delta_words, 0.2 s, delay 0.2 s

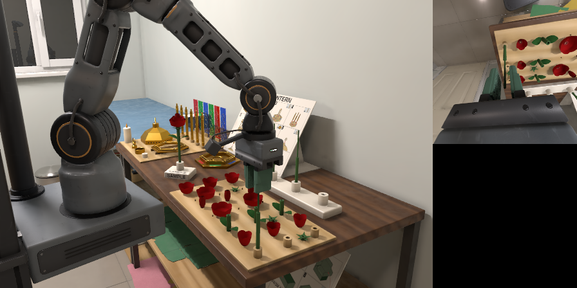R 82 290 687, 1 100 0, -51 0 86, 20. Base. Camera 476, -1 28 96, 100 2 0

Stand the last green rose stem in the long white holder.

R down 9 tipnear 1 B500500500
